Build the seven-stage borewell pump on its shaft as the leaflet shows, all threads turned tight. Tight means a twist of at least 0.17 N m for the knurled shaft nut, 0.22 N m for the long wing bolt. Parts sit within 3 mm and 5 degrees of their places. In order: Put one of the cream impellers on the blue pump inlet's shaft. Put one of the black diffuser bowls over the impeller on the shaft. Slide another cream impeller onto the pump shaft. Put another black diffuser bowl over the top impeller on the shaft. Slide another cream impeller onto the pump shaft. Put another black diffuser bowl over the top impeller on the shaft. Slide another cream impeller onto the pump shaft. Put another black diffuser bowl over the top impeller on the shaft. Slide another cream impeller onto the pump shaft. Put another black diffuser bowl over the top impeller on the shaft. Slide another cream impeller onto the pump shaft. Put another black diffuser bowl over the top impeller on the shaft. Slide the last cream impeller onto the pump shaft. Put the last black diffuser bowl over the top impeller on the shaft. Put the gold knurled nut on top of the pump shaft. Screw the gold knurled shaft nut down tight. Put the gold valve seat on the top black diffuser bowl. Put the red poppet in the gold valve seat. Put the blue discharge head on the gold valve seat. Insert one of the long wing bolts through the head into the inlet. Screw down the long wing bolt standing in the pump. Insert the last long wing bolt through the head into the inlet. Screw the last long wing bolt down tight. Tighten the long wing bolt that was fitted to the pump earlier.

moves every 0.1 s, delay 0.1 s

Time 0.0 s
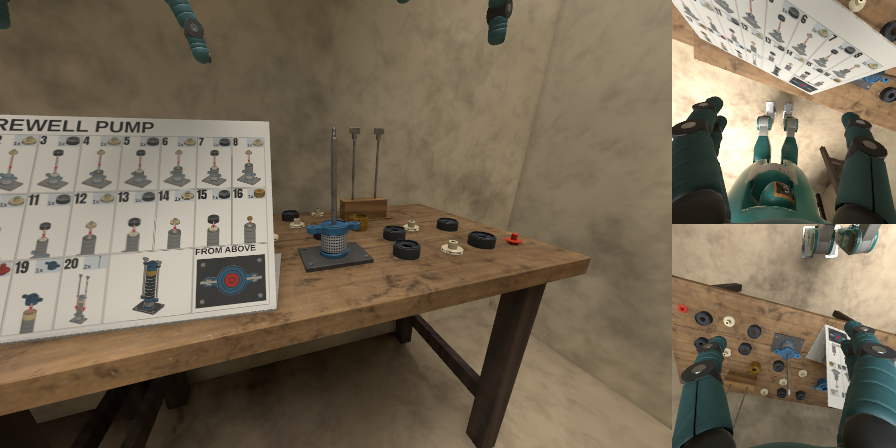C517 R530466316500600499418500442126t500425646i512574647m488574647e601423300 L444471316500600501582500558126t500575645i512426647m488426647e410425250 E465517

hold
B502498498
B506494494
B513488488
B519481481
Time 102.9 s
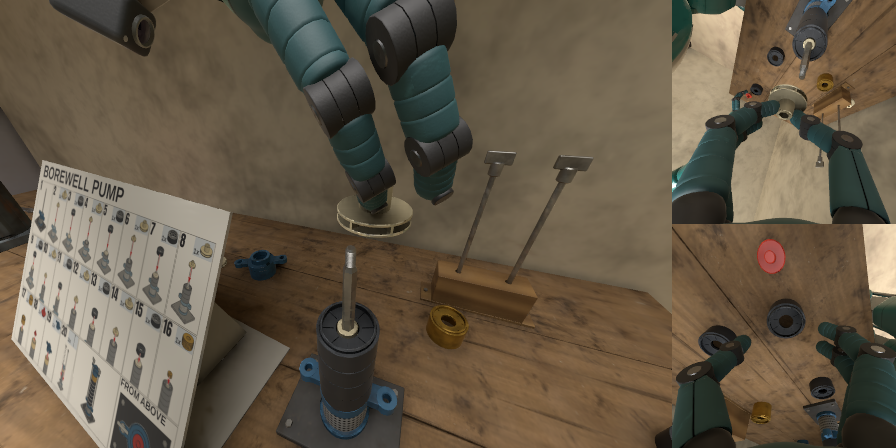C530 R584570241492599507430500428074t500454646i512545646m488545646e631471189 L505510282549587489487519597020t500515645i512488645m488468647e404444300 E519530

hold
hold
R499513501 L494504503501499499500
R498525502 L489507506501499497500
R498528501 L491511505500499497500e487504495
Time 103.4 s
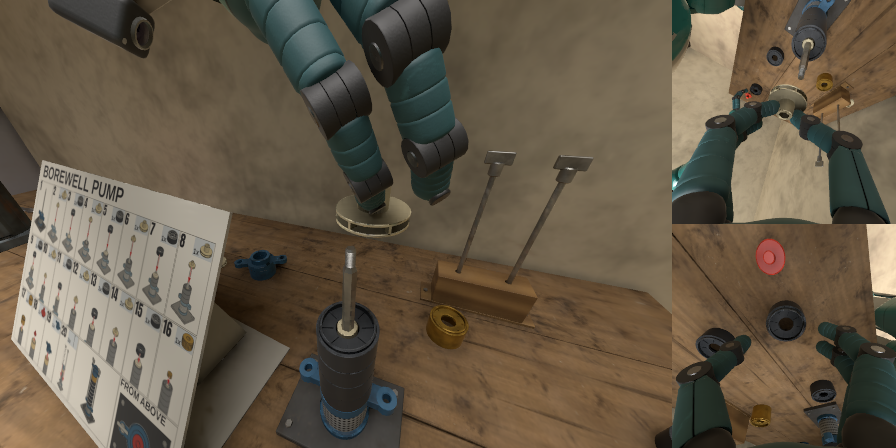C530 R584574241492599507430500428074t500454646i512545646m488545646e631476191 L503511283550586490487519597020t500515645i512488645m488468647e401445299 E519530

R500524500500500499500 L495514502501499498500
R501515499 L498515500
R500504500 L500513500
L500513500
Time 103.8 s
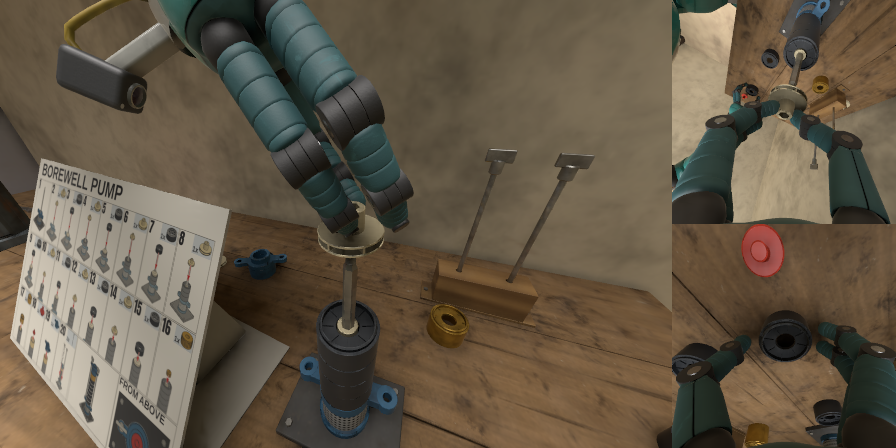C530 R583582242493599507430500428074t500454646i512545646m488545646e630481192 L501516284552585492487518597020t500515645i512488645m488468647e400447299 E519530

L500513501
L500514501
L500514500
L500516500
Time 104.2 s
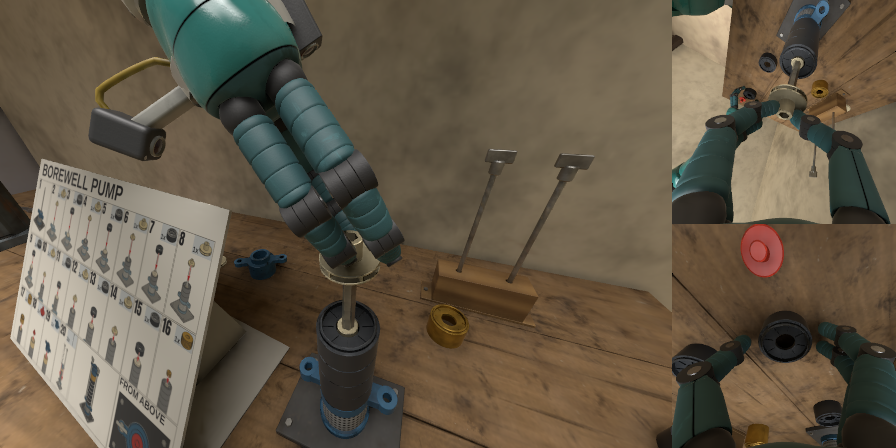C530 R583582242493599507430500428074t500454646i512545646m488545646e630481192 L501522284552585491487518597020t500515645i512488645m488468647e401451300 E519530

L500520500
L499526500
L499528500
L500522500
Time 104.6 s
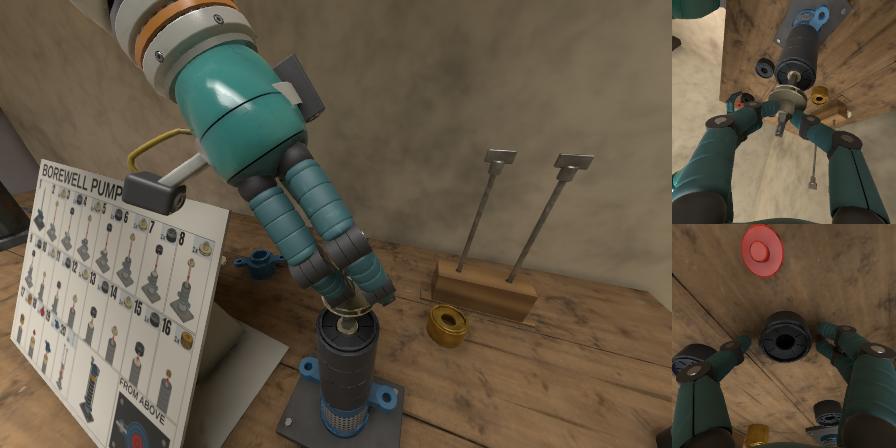C530 R583582242493599507430500428074t500454646i512545646m488545646e630481192 L501532284552585491487518597020t500515645i512488644m488468647e402458302 E519530

L499515500
L499511500
L499509500
L500504500500506500500
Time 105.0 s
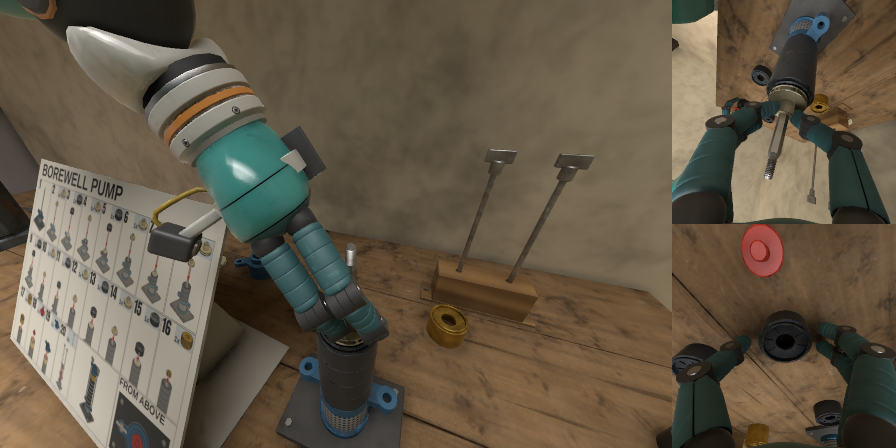C530 R583582242493599508430500428074t500454646i512545646m488545646e630481192 L501538284552585492487518597020t500515645i512488644m488468647e403462303 E519530

L499501500500512500500e505490501
L500501500500514500500
L500500500500513500500
L500500500500508500500
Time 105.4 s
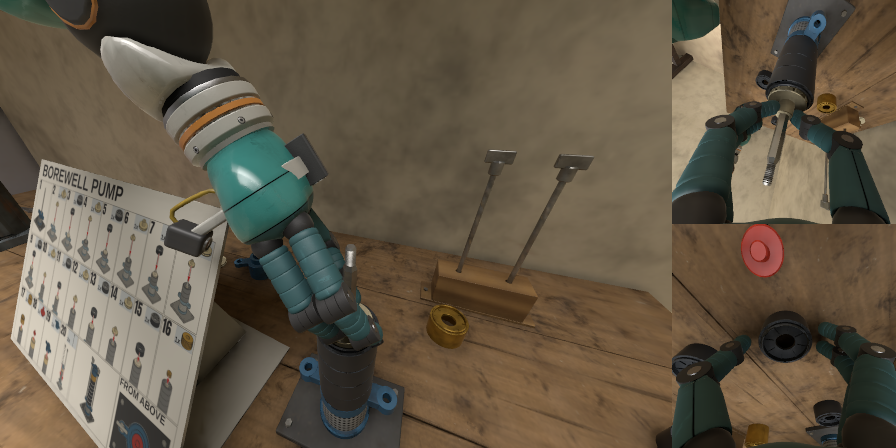C530 R583582242493599507430500428074t500454646i512545646m488545646e630481192 L501539284550585483503518598020t500515645i512488644m488468647e405459303 E519530

hold
hold
R500501500t500503500i500496500m500496500 Lt500496498i500507497
Rt500504500i500495500m500495500 Lt500499500i500503499
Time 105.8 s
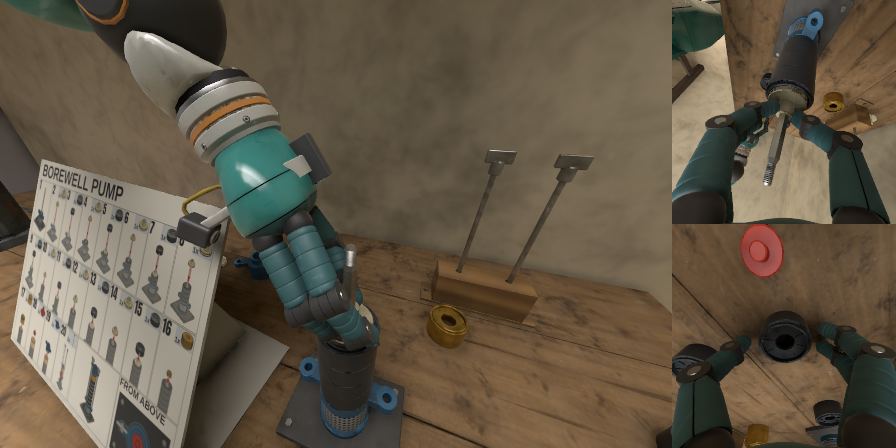C530 R583582242493599508430500428073t500454646i512544646m488544646e630481192 L501539284550585481507518598020t500515645i512488645m488468647e405459303 E519530

R500501500t500504500i500495500m500495500 L500499500t500501500i500499500m500499500
R500501501t500505500i500495500m500495500 Lt500502500i500498500m500497500
R500502501t500504500i500495500m500495500 Lt500503500i500497500m500496500
R500502500t500505500i500495500m500495500 Lt500504500i500496500m500495500
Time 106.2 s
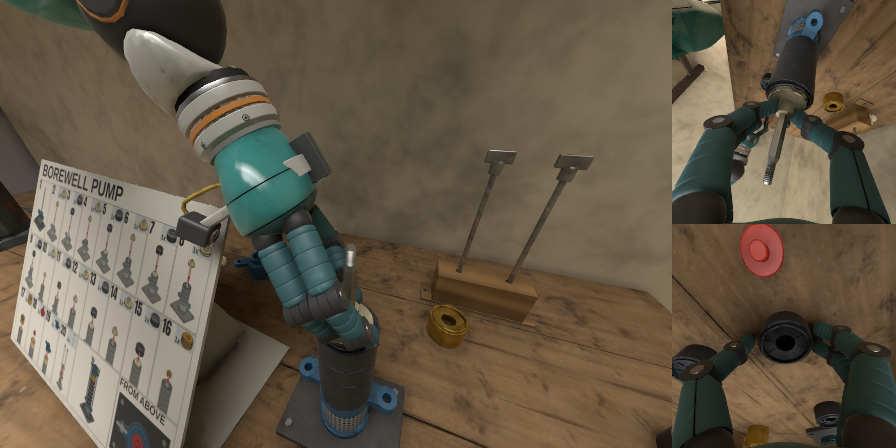C530 R583583242493599507430500428061t500460646i512538646m488538646e630481193 L501538284549585481507518598024t500517645i512485645m488466647e405458303 E519530

Rt500505500i500495500m500495500 Lt500519500i500484501m500489500
R500501500t500505500i500495500m500495500 L500499500t500531499i500476502m500482500
Rt500505500i500495500m500495500 L498492500t500535498i500476502m500483500
R500497500t500500499i500495500m500501500 L496485501t500516499i500483500m500491499
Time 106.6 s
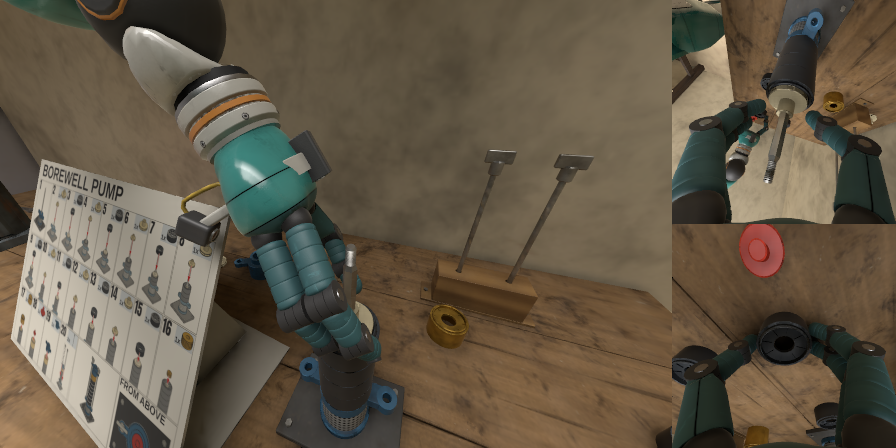C530 R583583242493599507430500428053t500464646i512534647m488534647e630482193 L501537284549585481507518598071t500545645i512464647m488450647e404458303 E519530

R499486500t500506499i500497500m500496500 L495482501t500502500m500499499
R497474503t500512498i500493499m500492499 L495482501t500495501m500504499
R489466511500503500500t500518496i500489497m500488497 L495480502t500496501m500506500
R480462519500505501500t500516496 L494478503m500507500
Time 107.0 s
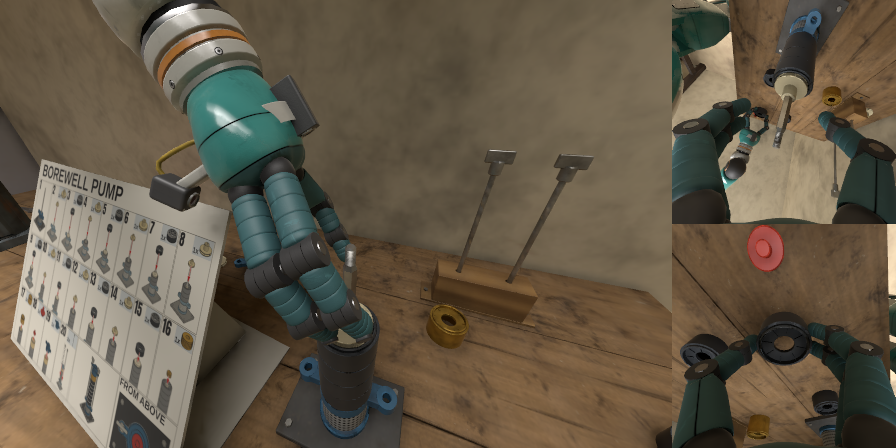C530 R581573244493599508429501430050t500466645i512533647m488533647e631477193 L499528284550585481507518598076t500546645i512456646m488450646e400453300 E519530

R474463525500506501500t500517496i500487497m500487497 L493475507500496501500
R470465529500507500500 L491473510500492502500e488480488
R468468530499507500500e493504541 L489475516501489503500
R468469531499506500500 L487478523502485504500
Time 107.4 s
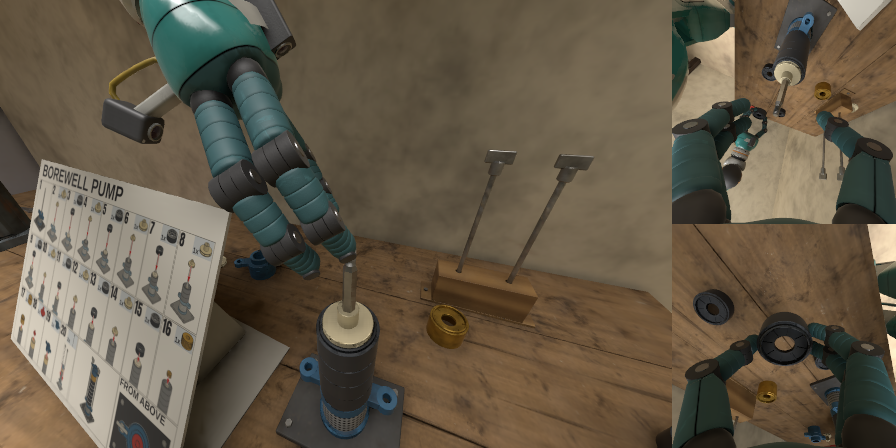C530 R570559254493599509423500436050t500466645i512533646m488533646e630477202 L496518288549586485499517598073t500546645i512456646m488455646e396447297 E519530

R468470532500507500500 L485483529502483504500
R468470531500507501500 L485486533502483504500
R467471531500506501500 L486489535502483504500
R466471530500506500500 L487491535503483504500
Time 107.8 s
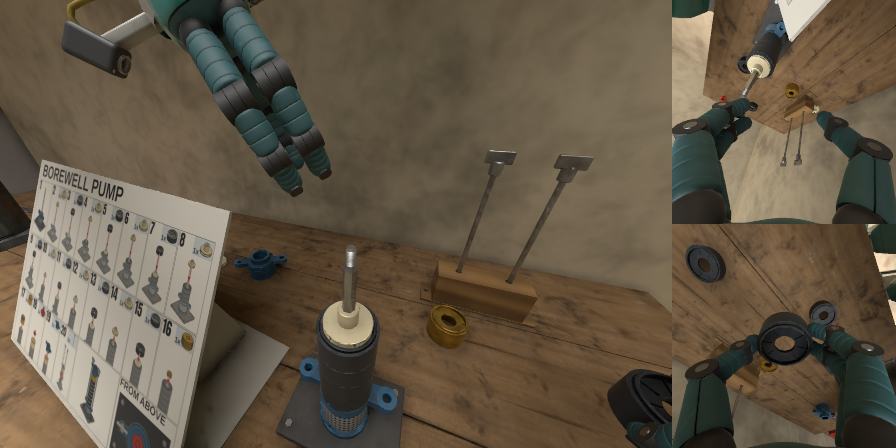C530 R554544270494599509417500445050t500466645i512533646m488533646e622478226 L488511303545589502470513594073t500546645i512456646m488455646e390441290 E519530

R466470529500507500500 L487493536502483504500
R465470528500507501500 L486494536502483504500
R463470526500507501500 L486495536503483504500
R462470524500506500500 L487496535503483504500
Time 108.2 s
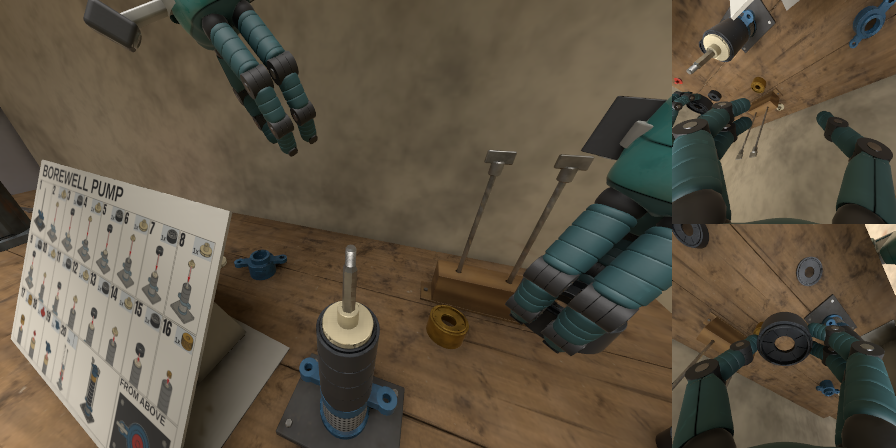C530 R539531282495599509411500454050t500466645i512533646m488533646e610475245 L482508320537591516445507584073t500546645i512456646m488455646e390440290 E519530

R461470521501506500500 L487495535502483504500e508494503
R459471517501507501500 L487495535502484504500
R457472511500507501500 L489496532502487503500
R456472506500506500500 L491497526501491502500
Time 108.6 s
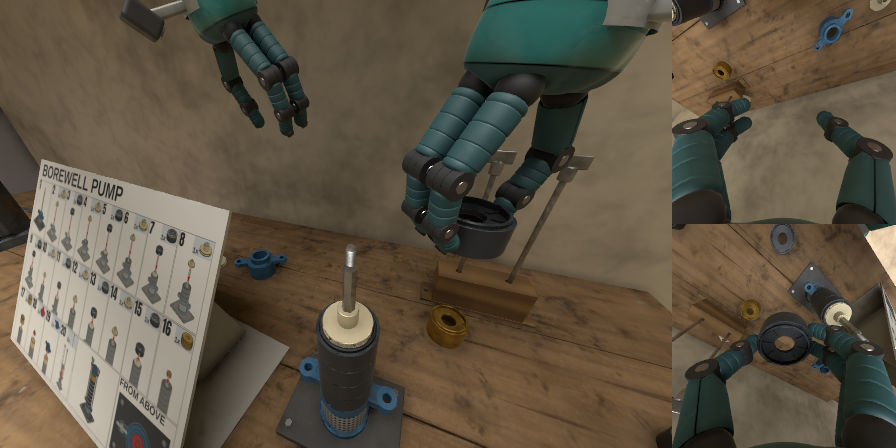C530 R520518289496599510407500463050t500466645i512533646m488533646e593469259 L476506335527593526427502569073t500546645i512456646m488455646e392439291 E519530

R455474502500506500500 L494498515501496501500
R456477500500506501500
R465487499500505501500
R476498499500503500500e478493508
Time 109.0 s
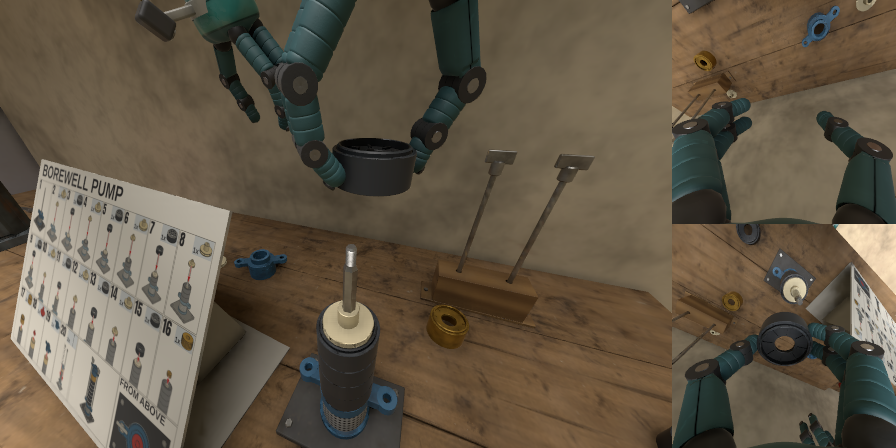C530 R502509290497599510404500472050t500466645i512533646m488533646e577463267 L474505339525593528425500566073t500546645i512456646m488455646e393439291 E519530

R488502500
hold
hold
hold
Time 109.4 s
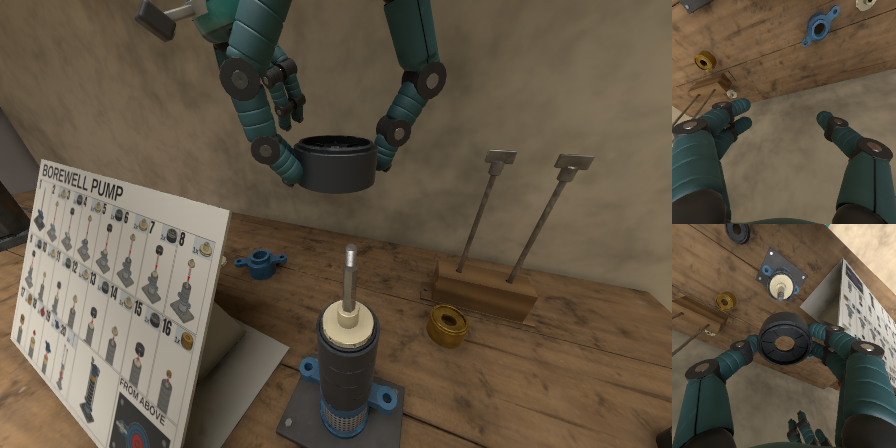C530 R499509290497599510404500473050t500466645i512533646m488533646e574462268 L474505339525593528425500566073t500546645i512456646m488455646e393439291 E519530

R503502492
R505504485499500499500
R506508484
R506512485
